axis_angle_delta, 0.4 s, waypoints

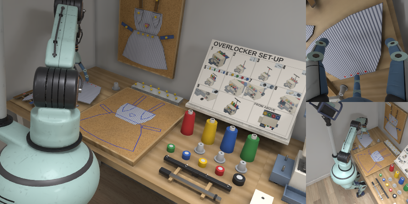R 414 397 32, -18 -10 -98, 85 48 -21, 142, tips 0 -82 147, 71 41 147, -71 41 147. Base. Camera -525 -574 668, 78 40 -49, 50 -86 9

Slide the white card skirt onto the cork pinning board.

position: 0.2 -0.6 -1.6; rotation: 0.57 -0.81 0.15 0.1
base: 0.0 0.0 0.0
